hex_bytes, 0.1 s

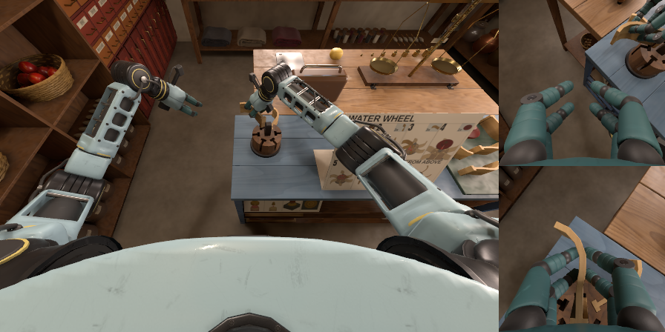R 21 506 526, -27 89 37, 81 0 58, 3, tips 19 -10 130, 19 10 131, -19 9 130, -19 -10 131. L -208 445 483, 37 82 44, 76 0 -65, 23, tips 19 20 131, 19 -19 131, -19 -20 131, -19 20 131. Base. Camera 633, 0 89 46, 100 0 0

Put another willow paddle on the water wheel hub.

7F77FC81E80A807805FFF800800800800800800800800800800800800800800800800800800CB4800800800800800800800800800800800800800800800
